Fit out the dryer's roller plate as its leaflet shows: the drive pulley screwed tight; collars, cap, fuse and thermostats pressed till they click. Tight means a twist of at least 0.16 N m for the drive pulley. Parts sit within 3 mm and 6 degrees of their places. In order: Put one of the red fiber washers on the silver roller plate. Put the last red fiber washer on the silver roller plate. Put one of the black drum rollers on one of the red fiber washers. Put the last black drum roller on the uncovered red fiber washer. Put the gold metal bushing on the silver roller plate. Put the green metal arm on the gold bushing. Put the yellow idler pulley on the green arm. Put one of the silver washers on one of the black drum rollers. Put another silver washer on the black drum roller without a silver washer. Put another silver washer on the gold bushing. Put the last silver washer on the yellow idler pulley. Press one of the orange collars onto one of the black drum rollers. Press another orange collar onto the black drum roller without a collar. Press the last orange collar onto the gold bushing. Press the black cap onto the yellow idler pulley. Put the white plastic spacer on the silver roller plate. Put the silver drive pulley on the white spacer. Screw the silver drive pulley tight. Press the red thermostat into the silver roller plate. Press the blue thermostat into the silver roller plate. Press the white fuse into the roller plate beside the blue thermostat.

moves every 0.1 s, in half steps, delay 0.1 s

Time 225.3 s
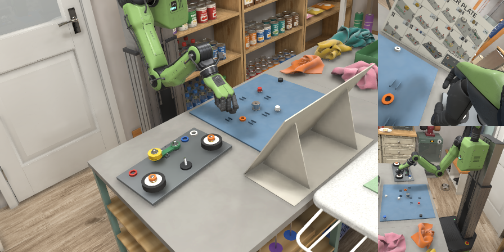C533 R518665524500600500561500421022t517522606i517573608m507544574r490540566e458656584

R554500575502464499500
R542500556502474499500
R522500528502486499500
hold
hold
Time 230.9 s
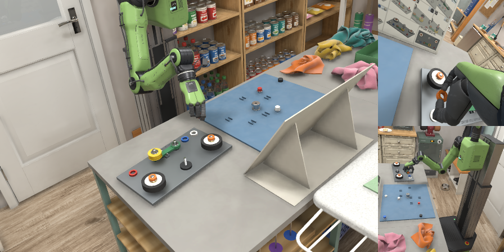C533 R488668516501600501519501402010t517529607i518563608m507544567r490542560e431657578

R434500466499538503500
R435498467500538500500
R438500468498538501500
R439500470500538500500
R442500470501538502500
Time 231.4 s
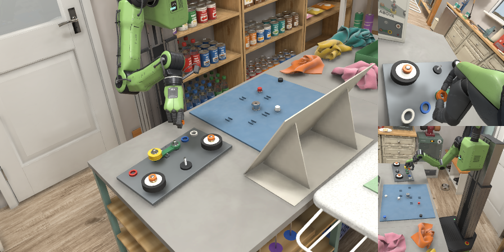C533 R474668509501600500489501401010t517529607i518563608m507544567r490542560e422653573

R444498474501538502500
R449498475498536501500
R466498483498522501500
hold
hold
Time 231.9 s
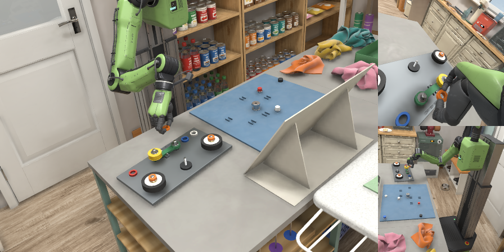C533 R462668503500600500463500407010t517529607i518563608m507544567r490542560e417648568

R500500500500500500500
R502500499
R510508494500492500500
R521514489500484500500
R525518487500480500500
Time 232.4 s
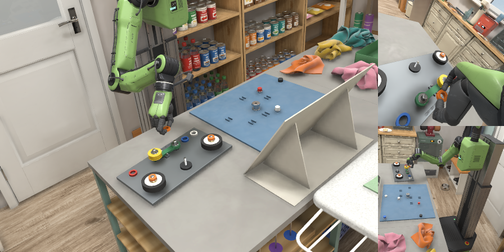C533 R464670502500600500467500405010t517529607i518563608m507544567r490542560e418649568

R525520487500482500500
R518524491500484500500
R511530495499488498500
R504534500499492498500
R500534500500492500500
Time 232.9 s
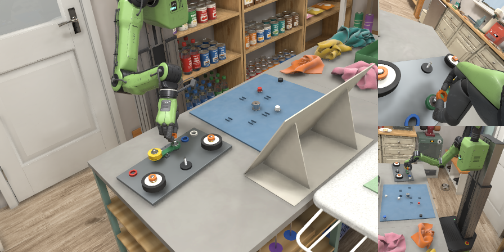C533 R468677500500600500479500402010t517529607i518563608m507544567r490542560e419651571

R500528500500494500500
R501522502500496500500
R501512502
hold
R500500500
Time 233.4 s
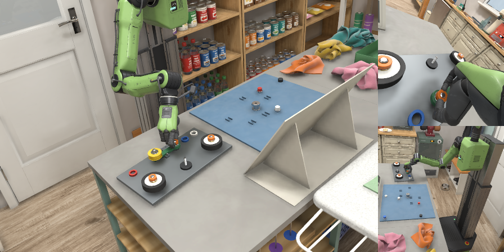C533 R468681500500600500483500402010t517529607i518563608m507544567r490542560e418652572

hold
Rt500502498i501496498r500500501
R500502500t500504498i501494498m500500499r500500499
R500504500i501494497m500500497r500501498
R500506500t500505498i501493497
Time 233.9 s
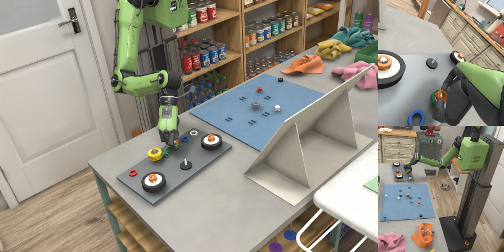C533 R468681500500600500483500402010t517529607i518563608m507544567r490542559e418652573

R500508500500500500500t500506498i501492497m500500497r500501498
R500510500t500507497i501491496m500501498r500501498
R500512500t501509496i502490496
R498512501500500500500t501510496i502489495
Rt501511495i502488494
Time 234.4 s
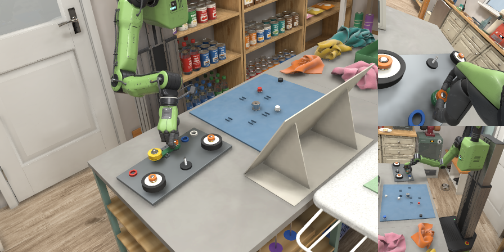C533 R468682500500600500483500401010t517529606i518563607m507545563r490543556e418652573

R497508499t501512495i503486494
R500502500
R500498500
R502496499
hold
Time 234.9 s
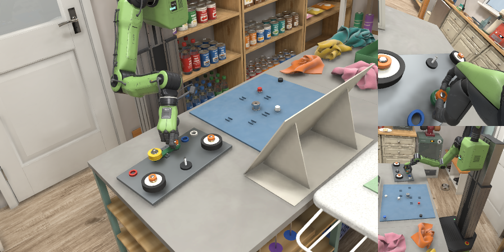C533 R468682500500600500483500402010t518529607i520563608m507545563r490543556e418652573

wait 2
Rt500507497i500493497
Rt500500499i500499500
Rt500498500i500502500
Rt500497501i500503500
Rt500496501i500504500
Rt499494499i499507499m500499503r500499502
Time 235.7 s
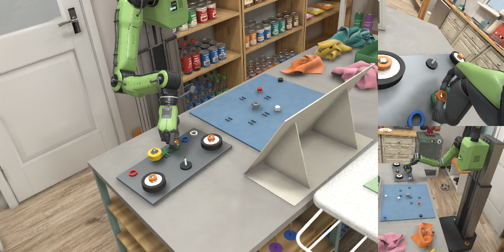C533 R468681500500600500483500401013t518527608i520565609m507545563r490543556e418652573

Rt499496499i498505499m500499506r500498506
Rt499499498m500498507r500497507
Ri498501500m500499507r500498506
Rt500501500m500500505r500499504
R501486502500502500500
